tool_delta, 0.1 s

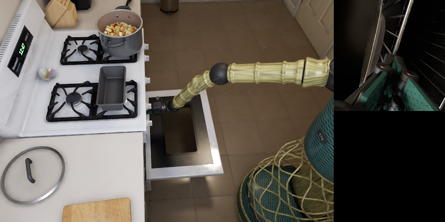R -148 1396 1005, -98 21 -6, 21 98 1, 0. Camera 1628, 2 81 59, 100 -2 0

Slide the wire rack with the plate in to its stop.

R500502493500500500500
